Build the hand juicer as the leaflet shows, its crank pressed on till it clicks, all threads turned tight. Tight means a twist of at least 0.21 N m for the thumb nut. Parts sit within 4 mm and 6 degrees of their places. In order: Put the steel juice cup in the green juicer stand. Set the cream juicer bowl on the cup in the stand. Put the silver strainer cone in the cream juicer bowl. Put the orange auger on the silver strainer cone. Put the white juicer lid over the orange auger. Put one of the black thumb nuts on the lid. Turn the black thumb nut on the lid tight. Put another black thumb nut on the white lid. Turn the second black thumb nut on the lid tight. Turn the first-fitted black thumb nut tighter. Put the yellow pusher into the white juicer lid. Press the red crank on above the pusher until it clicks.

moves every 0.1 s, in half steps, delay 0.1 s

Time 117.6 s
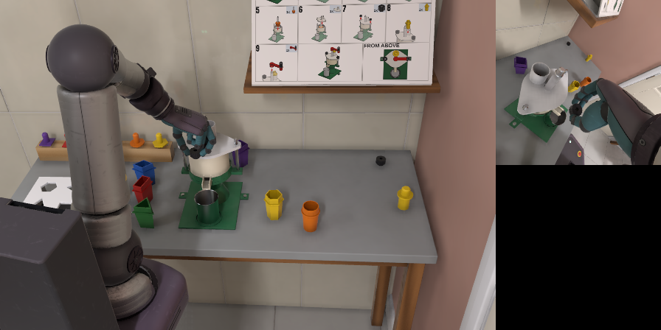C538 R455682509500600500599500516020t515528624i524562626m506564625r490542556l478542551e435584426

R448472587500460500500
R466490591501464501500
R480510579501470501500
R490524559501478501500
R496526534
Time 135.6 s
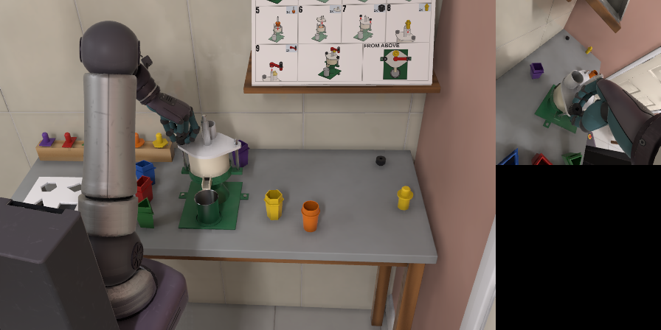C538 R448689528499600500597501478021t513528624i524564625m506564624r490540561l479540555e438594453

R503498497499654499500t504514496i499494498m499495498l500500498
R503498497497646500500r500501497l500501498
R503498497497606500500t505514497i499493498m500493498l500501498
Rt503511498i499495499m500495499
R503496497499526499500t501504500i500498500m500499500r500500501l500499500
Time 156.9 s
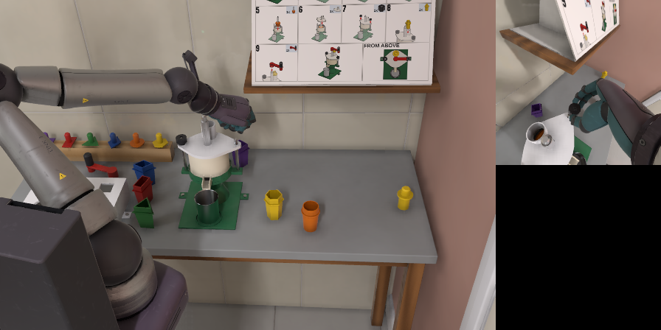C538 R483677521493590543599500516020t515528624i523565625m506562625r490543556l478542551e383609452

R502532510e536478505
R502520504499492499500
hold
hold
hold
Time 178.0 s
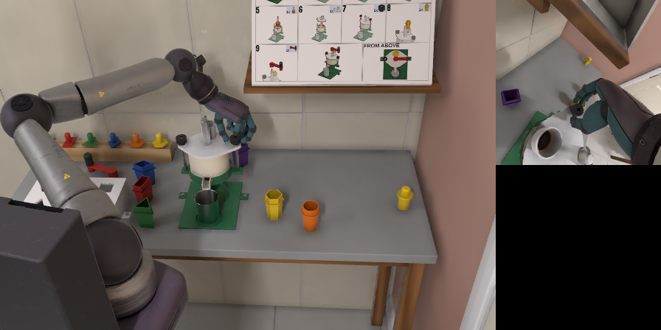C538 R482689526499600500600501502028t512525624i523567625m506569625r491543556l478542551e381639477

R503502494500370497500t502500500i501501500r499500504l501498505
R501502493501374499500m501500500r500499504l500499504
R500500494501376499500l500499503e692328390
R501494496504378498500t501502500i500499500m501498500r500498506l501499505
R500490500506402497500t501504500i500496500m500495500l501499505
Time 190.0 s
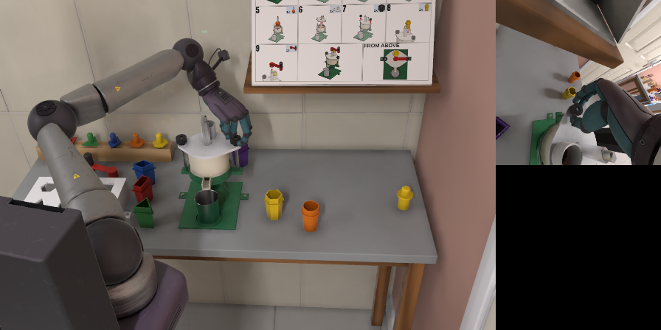C538 R483689525500600500584500446026t513526624i523566626m506568625r490541556l478541551e389648485

R501498496500366500500m500501500
R503500494501362499500e490356410
R503500494500364497500t501500500i500501500r500499502l500499501
R503502494501370499500r500499506l500499503
R503502494501376499500t502500500i501501500r500500505l501497504
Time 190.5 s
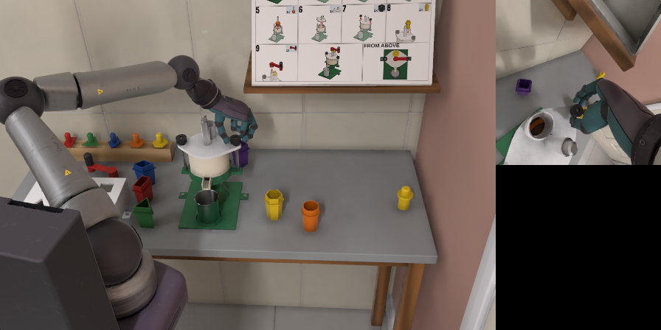C538 R482689525499600499591502542029t513524624i523568626m506569625r490540558l478541552e386618466

R501500496501378499500r500500503l501499505
R501496496504378498500r500500502e697362396
R500490497506392497500t500504500i500494500m501495500r500500505l500500504
R500486500506424497500
R499490499504472498500t500504500m500495500
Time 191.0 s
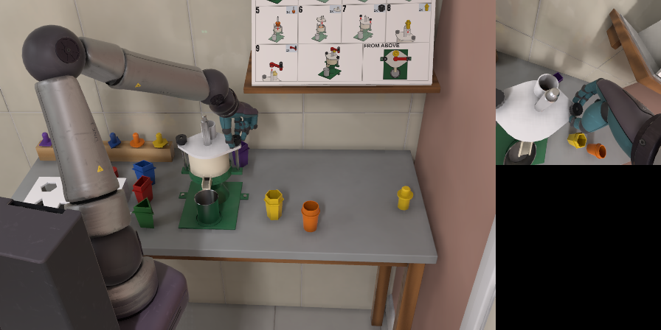C538 R483690525500600499537501593024t515526624i524565626m507566625r490540565l479539559e419592449

R499496499501530499500t500502499i500498499m500500499
R500500497500576500500t501508498i499496499m500498499r500500498l500500499e390542541
R500500497500604500500t501513497i499494498m500496498r500500497l501500497
R500496500501614499500t502514497i499493498m500495498
R500492500503620497500i499492498m499494498r500500497l501501497e314680604
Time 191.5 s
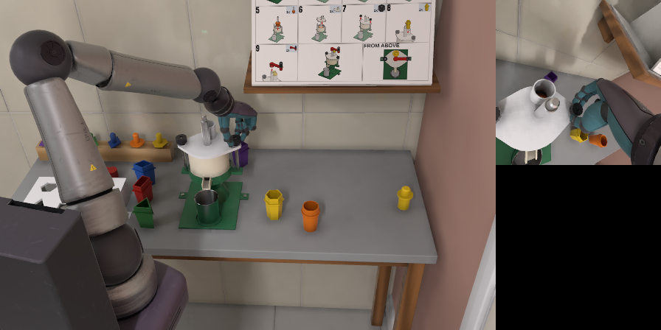C538 R483690525499600499572502569020t514528624i524563625m506564624r491540564l479539557e400601457

R500492500501624496500r500500497l501501497e348704605
R500492500501628496500e397708601
R500494500500634497500t504514496r499500497l500500498e455688597
R501494499500638497500
R501496499499642499500r500500497l500500498
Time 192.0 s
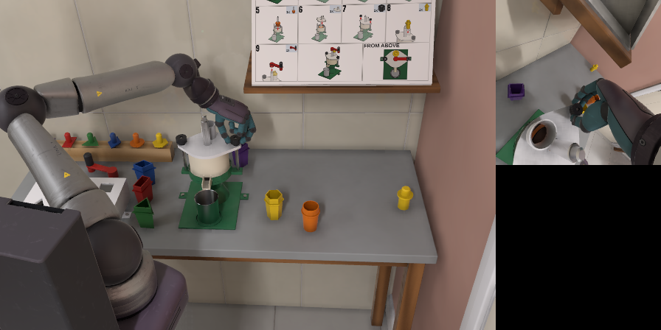C538 R482690525499600500600501499020t513529624i524563626m506564625r490540560l479540554e381632473

R501496499499628499500
R501496499499588499500e559550554
Rt503507498i499495498m500496498
Rt500501500i500499500m500499500r500500501l500500501
R501496499499490501500t500498500i500501500m500502500
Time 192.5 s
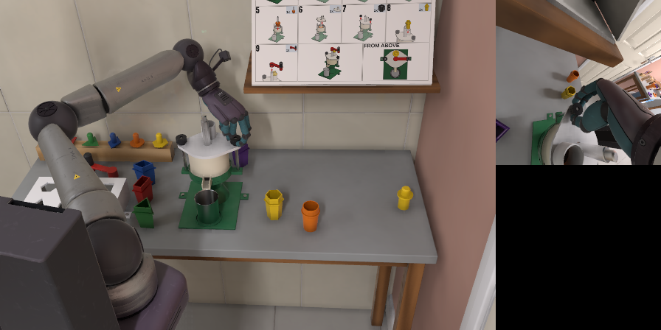C538 R482690525501600500578499438020t513529624i524564626m506565625r491540558l479540552e389649486

R503496497500446503500t500496500i500503500m500503500
R503498497500404503500t500496500i500503500m500503500e444446446
R501498496500376503500t500498500m500502500
R501498496500364500500
R501500496500362497500t501500500i499502499r500500502l500500502e500348408
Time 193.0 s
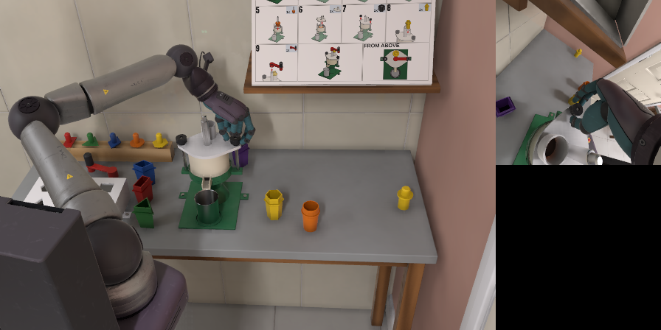C538 R482689525499600500598501482028t513525624i524568626m506569626r491540559l479540553e383642480

R501500496500364497500l501498503
R503502494501370499500t502499501m501500500r499501504l500499505
R503502494501376499500r499500504
R501500496503380500500r500500504e689334390
R500496497504382498500r500500502l500500502
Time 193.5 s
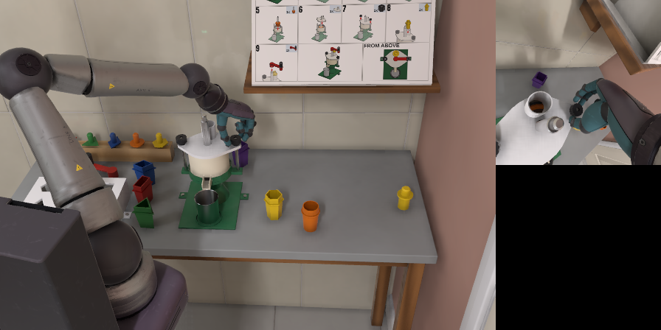C538 R483691525498600498569503572030t515524625i523569625m506569626r490540564l478539558e402600456

R500490500506398497500t500506500i500496501m500494500r500500502
R500488500506432497500i500496501
R500488500t500506500i500495500m500494500
Rt500505499i500498499m500499499
Rt501510497i500497498m500497498r500500498l501501499
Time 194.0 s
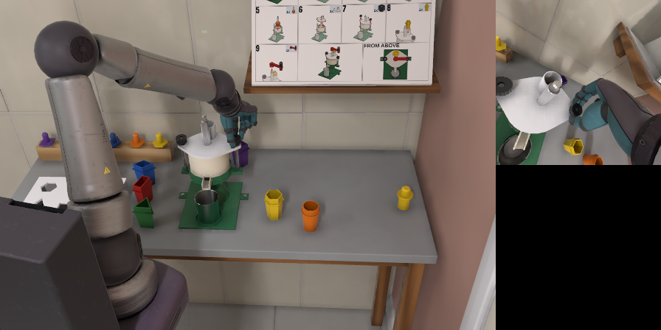C538 R483690525501600500530500595023t515526625i523565626m507564626r490540566l478538560e422591447

Rt501516495i499495498m499495497r500500497l501501497
Rt501517495
Rt501517495i499495499m500494498r500500497l501500497
R501496499500504500500r500500497l501500498
R501498499500534500500l500500498e457512512
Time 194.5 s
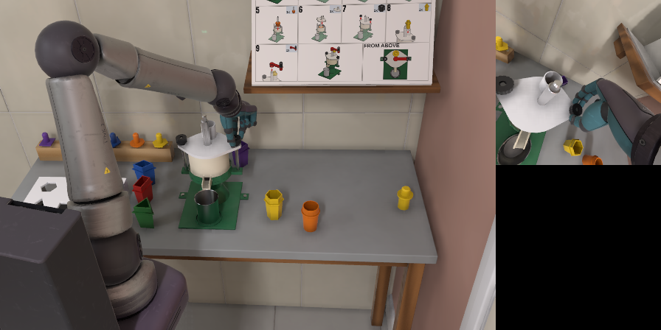C538 R482690525500600500530500595021t515527625i523564625m506564625r490540562l479539556e423591447

R501500499499568501500r500500497l500500498
R501498499500598500500i500495499l500500498e343574566
R501498499500612500500
R500494500500618497500r500501498l500501498
R500494500501622496500
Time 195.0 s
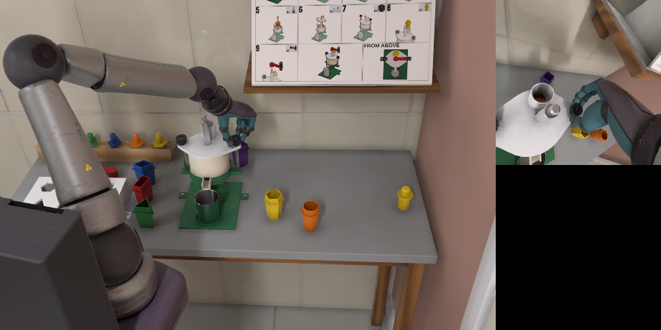C538 R482690525498600499578502562021t515528624i524563625m507564625r490540559l479540553e396605459

R500494500501628496500
R500494500501634496500r500501498l500501499e430700601
R501496499500638497500
R501496499499642499500
R501496499499640499500t505515496i499495498m499491497r499502499l500501499e568602586
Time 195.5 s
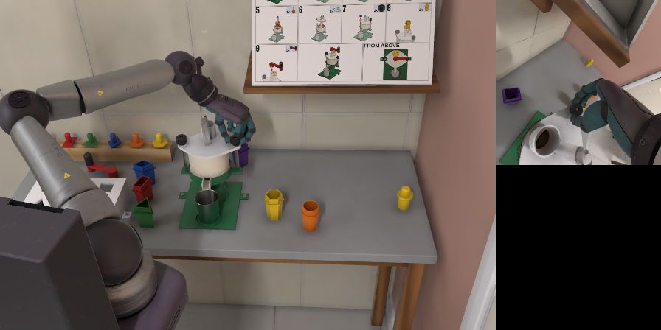C538 R482690525499600500597501478021t513529624i524563625m507566626r490542556l478541551e382641478

R503496497499606499500
hold
R501496496499528499500
hold
hold
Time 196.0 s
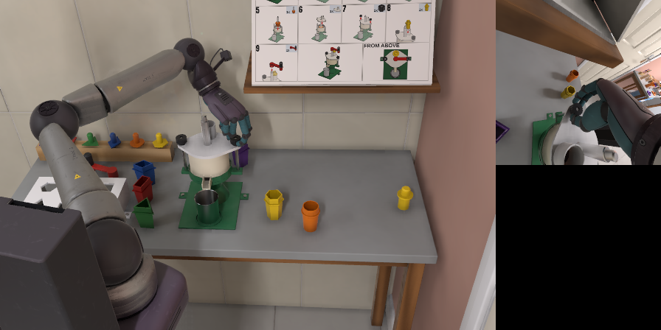C538 R482690525501600500577499436020t515529624i524564625m506565626r490543556l478542551e390649486

R501496499
hold
Rt502508498i499496499m500495498
R501496499501498501500t500501500i500499500m500499500
R501496499501478501500t500498500i500502500m500502500
R501496499500438503500t500496500i500504500m500504500
R500498497499398501500i500504500e438448444
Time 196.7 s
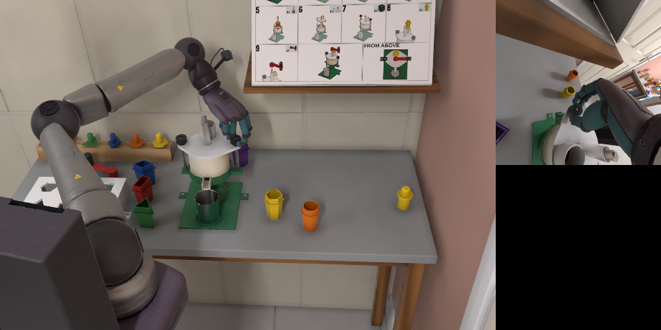C538 R483689525500600500578500438023t514527625i524565625m506566626r490543556l478542551e390648486

R500498497500374500500i500502500
R501500496499364499500r500499502l500499501
R501500496500362497500i500501500r500498506l501498505
R503500494500364497500r500498504l501498504e557314398
R501502493501368499500r500499507l501498506
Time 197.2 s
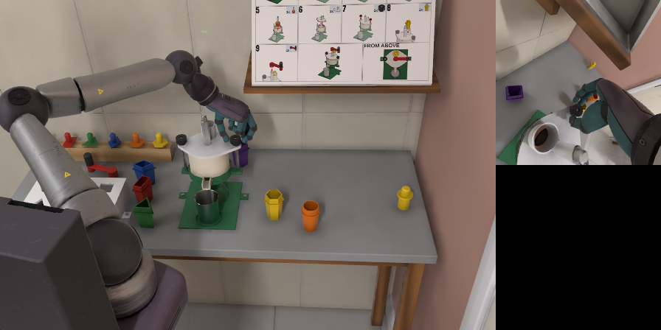C538 R482689525499600499599501513029t514525624i524568625m506570626r490542558l478541552e382630472

R500502494500374500500r500499505
R501500496500378500500r500499505l500499504e694340390
R500494497503380500500r500500502e692384407
R500488500504402498500r500500501
R500486500506438497500
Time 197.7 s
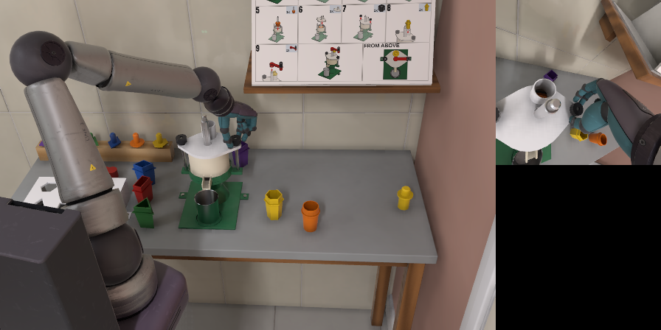C538 R483691525499600496547503588030t514524624i524569625m506570626r490540566l478539559e417593450

R499490501504470498500
R499496499
hold
Rt501500500
hold
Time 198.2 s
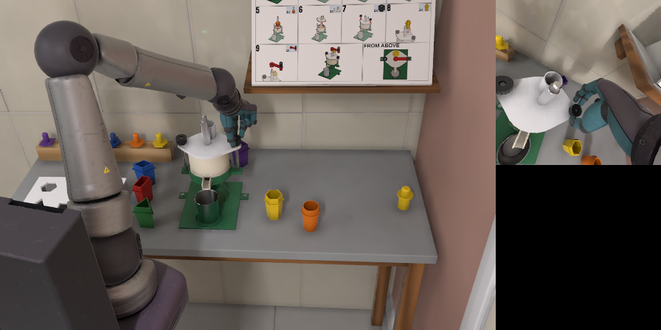C538 R482689525501600499529501596030t514524624i524569625m506570626r490540566l478539559e422591448

Rt501505500i500496500m500494499
Rt500505500
Rt500502500i500496500m500494499
R501498499500502500500t500499500i500496500m500495500
R501498499500506500500i500496500m500501500
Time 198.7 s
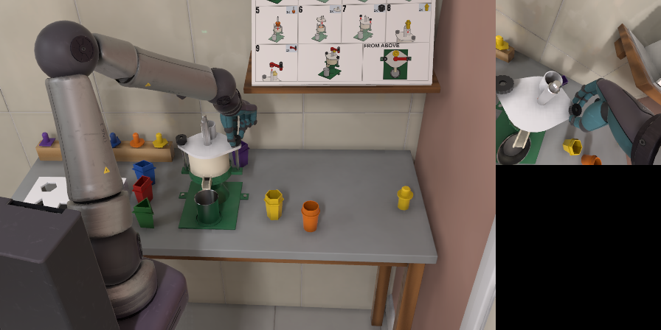C538 R483689525501600499529501596024t515526625i524565625m506564625r490540566l478539559e422591447

R500500497500524500500i500496500m500501500
R500500497500542500500i500496500
R500500497501556499500t500508498i499498499m500496499
R500500497501562499500t501515496i498495498m500493498r500500497l501501498
R501500496501566499500t502516496i498495498m500493498l501501497e385560549
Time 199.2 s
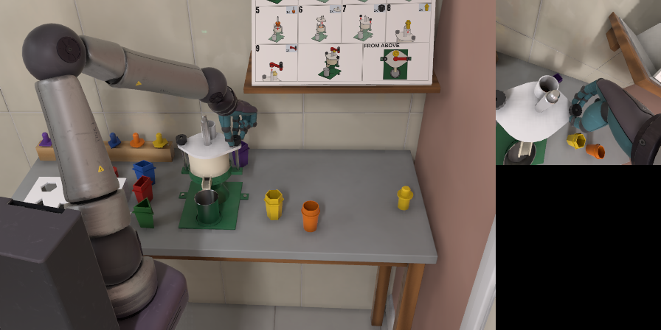C538 R482690525500600498554501584021t514527624i524562625m506563625r490540565l478539559e412594450

R501498499501566499500t502517496i498492498m500492497r500500497
R501498499501566499500t502519495i499490497m499490496r500500497l501501498
R501496499501566499500t503522493i498489496m499489495l501501498
R501496499501566499500t504524492i498488496m499488495r500500497l500501498
R501498499501566499500t504522493i498490496m500489495l500500498
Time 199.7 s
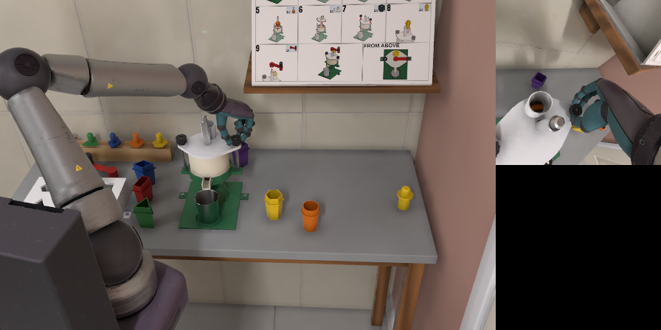C538 R482689525500600499585500552019t514528624i524562625m506563625r490541561l479540555e390611462

R501498499500566497500t504520494i498491497m500490496r500501497l500500498
R501498499501566499500l500501498e449614556
R501498499501566499500t504521493i498490497m500489496r500501497l500501498
R500498497501566499500t505524492i498488496m499487495r500501498l500501498
R500498497500566500500t505527490i498487495m499486493
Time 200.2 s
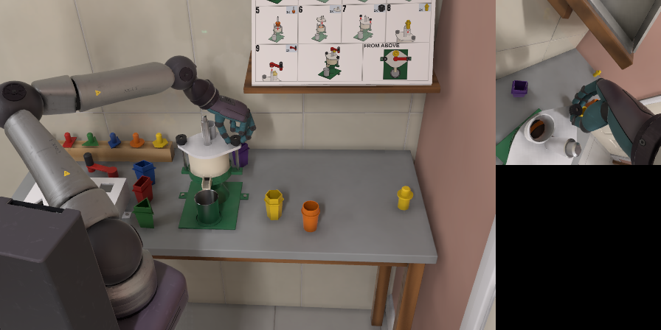C538 R482689525501600499599499514020t513528624i524562625m506564625r490541557l478541552e381628471

R501498496500566500500t506528490i498486495m499485493r500501499
R501498496500566500500m500484493r500501499
R501498496501564499500t507527490
R501498496500552500500
R501498496500540500500e522530526
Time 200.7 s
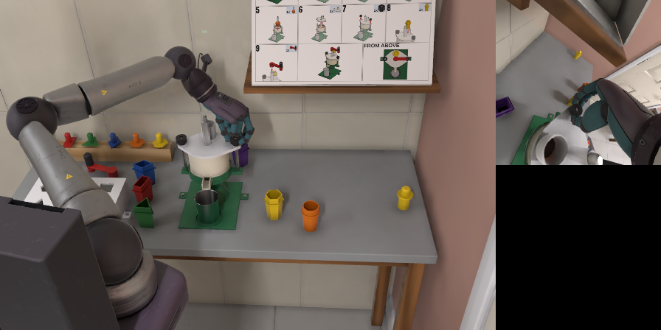C538 R483689525502600499594498467019t512529624i525561625m507564626r490543556l478542551e383644480

R501498496500530500500
R501498496500524500500t509528490i497488496m498483492
R498498496500522500500
R500498494500522500500
hold
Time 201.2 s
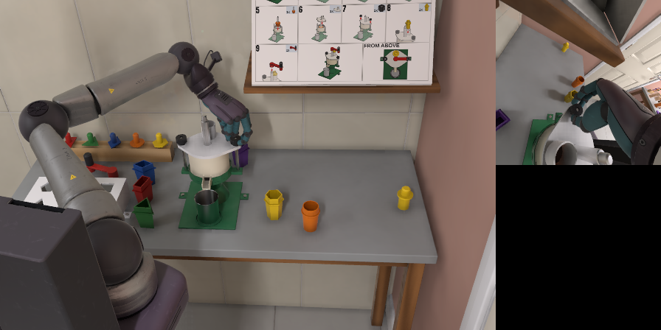C538 R483689525502600499587498451018t512529624i525561625m505564626r490543556l478542551e386647483

R503498497500494500500
Rt510527490i496487495
hold
hold
hold
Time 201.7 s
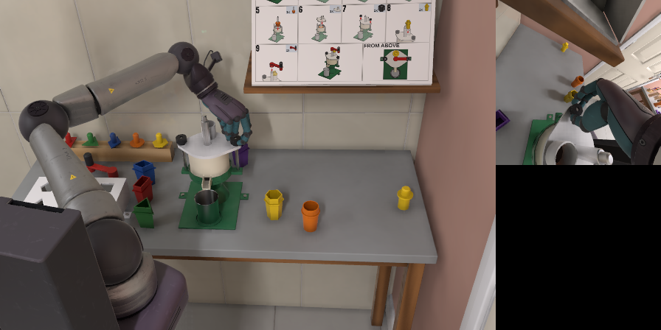C538 R483689525502600499588498453018t514529624i525561625m505564625r490543556l478542551e385647483

Rt505514496i498493498m501491497
Rt499500500i501500500m500499500
Rt499498500i500502500m500502500
R500500497500494500500t500496500i500504500m499504500
R500500497499464501500t501496500i500508500m500506500r500499502l500499501
R500500497499426501500t502496500i499508500m501505500r500497503l501497503e464452456
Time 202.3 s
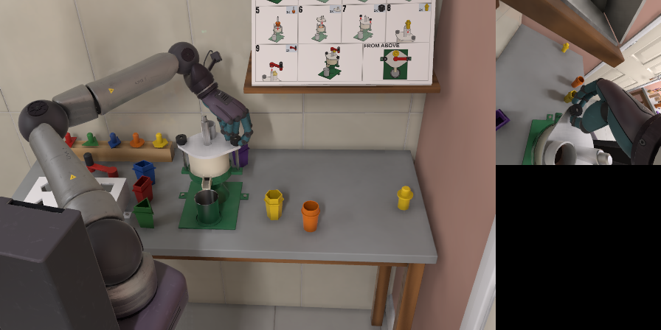C538 R483690525502600498591498458027t513525624i525565625m504568626r490542556l478542551e384646482

R501498499499398501500t502499500i499504500m502502499r500498506l501498505
R500498497499384501500r500499504
R503498497499380501500m501499500r500500503l500500502e515354419
R501500496500384500500r500500502l500500502
R501498496500416497500r500500502
